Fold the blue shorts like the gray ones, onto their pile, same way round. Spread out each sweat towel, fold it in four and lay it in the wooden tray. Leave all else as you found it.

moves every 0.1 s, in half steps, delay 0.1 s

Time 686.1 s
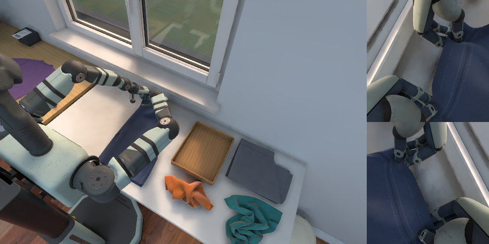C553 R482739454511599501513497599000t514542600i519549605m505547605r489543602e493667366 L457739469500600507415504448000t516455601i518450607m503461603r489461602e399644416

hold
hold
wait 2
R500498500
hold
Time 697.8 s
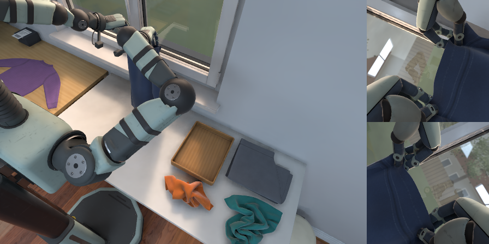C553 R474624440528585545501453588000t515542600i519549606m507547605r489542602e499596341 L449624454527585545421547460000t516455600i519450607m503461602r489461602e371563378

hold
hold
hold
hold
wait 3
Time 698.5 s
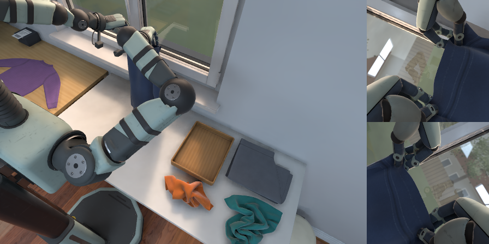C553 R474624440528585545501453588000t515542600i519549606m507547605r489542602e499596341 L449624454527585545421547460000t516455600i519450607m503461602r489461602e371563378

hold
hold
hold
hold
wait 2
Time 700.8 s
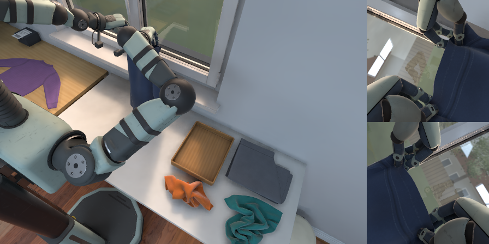C553 R474624440526585545502453588000t515542600i519549606m507547605r489542602e500596341 L448624454528585545421547460000t516455600i519450607m503461602r489461602e371563378

R500496497503500508500 L496488499497500497500
R497496497503500508500 L496488499496500496500
R497498497503500508500 L497486500494500497500
R497498497503500511500 L497486500494500497500
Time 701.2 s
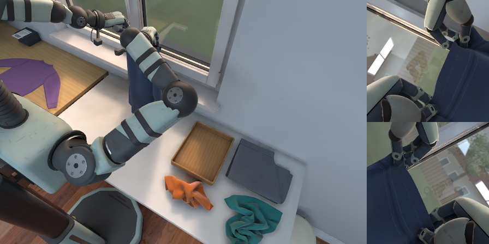C553 R474624440522586547504451587000t515542600i519549606m507547605r489542602e501597340 L448622454530586542422547458000t516455600i519450607m503461602r489461602e370563378

R497496497503500511500 L496486499496500496500
R497496497504500510500 L496486499496500496500
R497496497504498510500 L496486499493500496500
R500496497503498508500 L497486497493500496500
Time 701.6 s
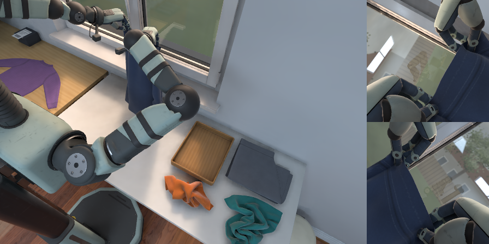C553 R474624440515586549508450586000t515542600i519549606m507547605r489542602e502599339 L448619454531587539423547457000t516455600i519450607m503461602r489461602e368562379

R500496497501500510500 L497486497496500496500
R499498499501500510500 L497486500496500496500
R497498497503500508500 L497486500
R497498497503500506500 L496490499497500497500
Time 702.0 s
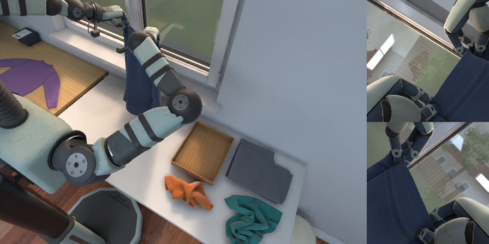C553 R474623440508586550511449585000t515542600i519549606m507547605r489542602e504600338 L449617454534587535425548455000t516455600i519450607m503461602r489461602e366562380

R497498497503500506500 L497492497
Rt504528479 L496496499499500499500
hold
L496498499
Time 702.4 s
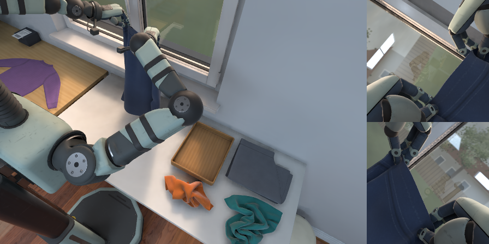C553 R474623440506586551513448585000t515543600i519549606m507547605r489542602e505601337 L448616454535587534425548454000t516455600i519450607m503461602r489461602e365562381

hold
hold
hold
hold
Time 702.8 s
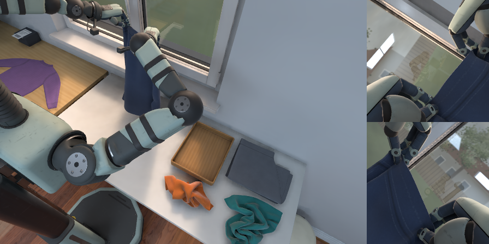C553 R474623440506586551513448585000t515543600i519549606m507547605r489542602e505601337 L448616454535587534425548454000t516455600i519450607m503461602r489461602e365562381

hold
hold
hold
hold
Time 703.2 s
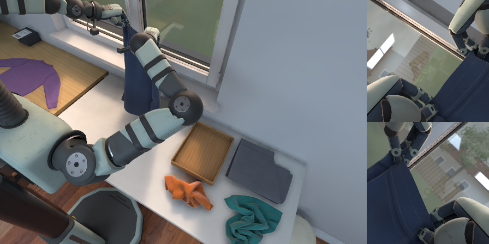C553 R474623440506586551513448585000t515543600i519549606m507547605r489542602e505601337 L448616454535587534425548454000t516455600i519450607m503461602r489461602e365562381

hold
hold
hold
hold
hold
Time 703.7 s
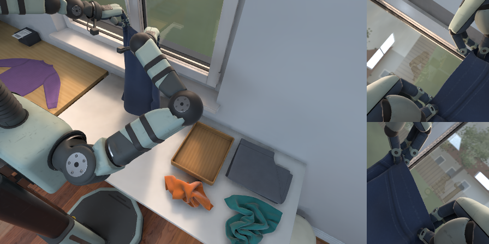C553 R474623440506586551513448585000t515543600i519549606m507547605r489542602e505601337 L448616454535587534425548454000t516455600i519450607m503461602r489461602e365562381

hold
hold
hold
hold
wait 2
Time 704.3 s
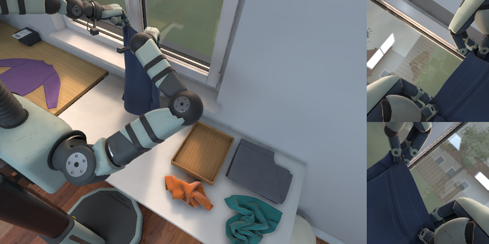C553 R474623440506586551513448585000t515543600i519549606m507547605r489542602e505601337 L448616454535587534425548454000t516455600i519450607m503461602r489461602e365562381

hold
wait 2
B496500500
B489500500
B480500500
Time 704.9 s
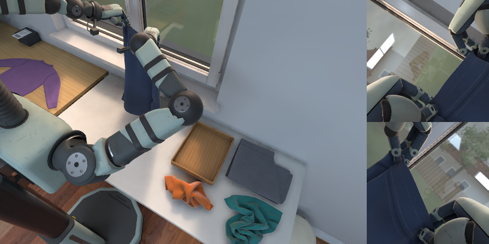C553 R474624440506586551513449585000t515543600i519549606m507547605r489542602e504601336 L448616454535587534425548454000t516455600i519450607m503461602r489461602e365562380

B471500500
B463500499
B455500499
B449500499
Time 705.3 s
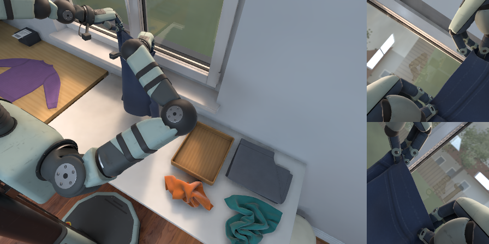C553 R468624430506586551513449585000t515543600i519549606m507547605r489542602e499601326 L443616444535587534425548454000t516455600i519450607m503461602r489461602e358562369

B444500500
B438500500
B435500499
B431501499
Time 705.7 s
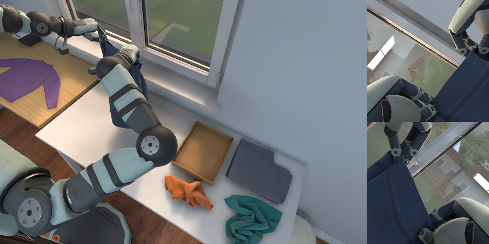C553 R456624409506586551513448585000t515543600i519549606m507547605r489542602e487601305 L431616423535587534425548454000t516455600i519450607m503461602r489461602e347562349

R497496494 B430501499
B430500499
B429500499
B432500499
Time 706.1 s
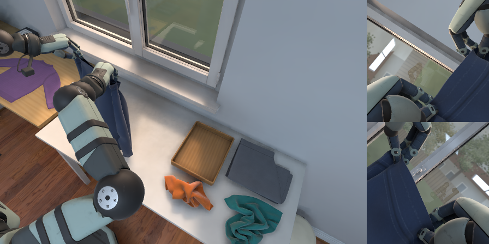C553 R441623382506586551513448585000t515543600i519549606m507547605r489542602e471601279 L415615397535587534425548455000t516455600i519450607m503461602r489461602e331562324

B435500499
B438500499
B442500500
B448500500
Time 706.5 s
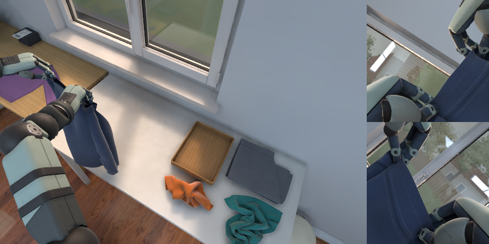C553 R427623357506586551514448585000t515543600i519549606m507547605r489542602e456601254 L401616372535587534425548455000t516455600i519450607m503461602r489461602e317562299

B454500500
B461500499
B470500499
B478500500
